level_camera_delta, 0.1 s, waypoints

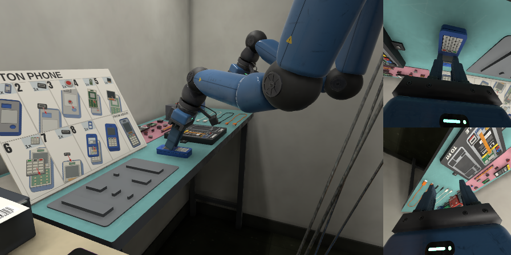R 163 124 991, -30 91 30, -89 -15 -44, 58. L -61 249 752, -39 91 15, -36 0 -93, 24. Base. Camera 284, 0 25 97, 100 -1 0

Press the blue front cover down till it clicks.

R500500500 L500505500500500500500 B500500500
